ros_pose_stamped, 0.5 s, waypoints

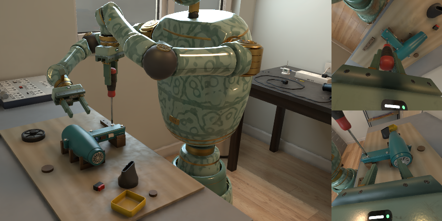R 473 -158 120, 0 91 -42, 100 1 1, 56. L 391 -67 250, 1 0 -100, 87 50 1, 29. Base. Camera 926 902 586, -58 -72 -37, -79 61 4
right_pose: {position: {x: 0.4729, y: -0.1581, z: 0.1196}, orientation: {x: -0.592, y: -0.601, z: -0.382, w: 0.377}}
right_gripper: {position: 0.0555}
left_pose: {position: {x: 0.3906, y: -0.0672, z: 0.2500}, orientation: {x: 0.500, y: 0.866, z: 0.003, w: 0.002}}
left_gripper: {position: 0.0288}
base: {forward: 0.0000, left: 0.0000, turn_left: 0.000}

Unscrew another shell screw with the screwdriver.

right_pose: {position: {x: 0.4727, y: -0.1581, z: 0.1195}, orientation: {x: -0.592, y: -0.601, z: -0.382, w: 0.377}}
left_pose: {position: {x: 0.3899, y: -0.0666, z: 0.2443}, orientation: {x: 0.817, y: 0.577, z: 0.002, w: -0.001}}
left_gripper: {position: 0.0012}
